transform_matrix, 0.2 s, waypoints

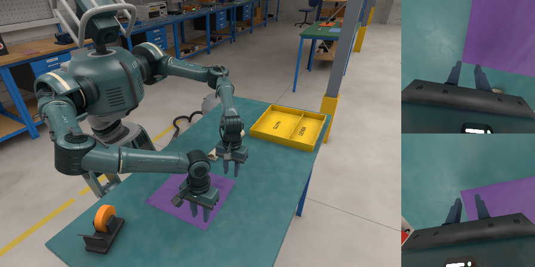R 537 -162 56, -1 0 -100, -100 -5 1, 31. L 529 72 55, -1 0 -100, -100 -5 1, 31. Base. Camera 847 -593 693, -47 70 -53, 84 53 -5
right matrix: 0.047 -0.999 -0.007 0.537 -0.999 -0.047 -0.003 -0.162 0.002 0.008 -1.000 0.056; gripper: 0.031
left matrix: 0.048 -0.999 -0.006 0.529 -0.999 -0.048 0.001 0.072 -0.002 0.006 -1.000 0.055; gripper: 0.031
base: 0.000 0.000 0.000

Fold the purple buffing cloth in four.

right matrix: 0.048 -0.999 0.001 0.550 -0.999 -0.048 -0.003 -0.162 0.003 -0.001 -1.000 0.040; gripper: 0.034
left matrix: 0.046 -0.999 0.005 0.539 -0.999 -0.046 0.001 0.072 0.000 -0.005 -1.000 0.040; gripper: 0.033
